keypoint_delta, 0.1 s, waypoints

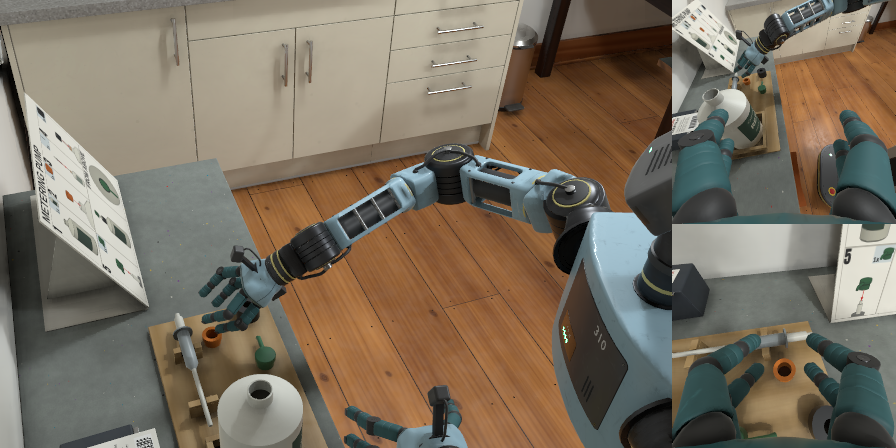R -163 994 899, -80 58 -16, -20 0 98, 46, tips 19 -32 131, 19 31 131, -19 31 131, -19 -31 131. L 131 820 556, -25 54 81, 97 12 22, 112, tips 19 66 131, 19 -66 131, -19 -66 131, -19 66 131. Base. Camera 1092, 4 66 75, 100 -6 0

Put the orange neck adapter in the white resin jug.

R493519499498499511503500488t500506499i500490498m500490498r500510498 L500500500 B500501500
